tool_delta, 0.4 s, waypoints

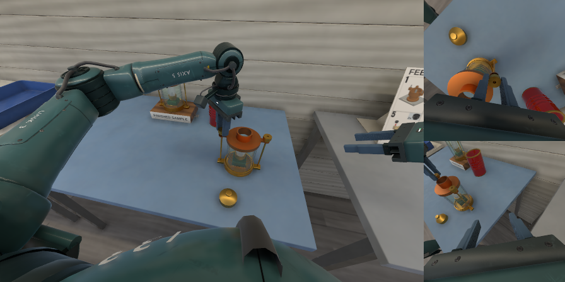R 392 292 296, -46 65 61, 80 0 60, 63. L 34 319 384, -1 100 0, -49 -1 87, 25. Base. Head 13 44. Camera 486, 0 69 72, 100 0 0

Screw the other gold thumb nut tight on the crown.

R500500500501499499500 L501500503501501478515 B499500500 E502497
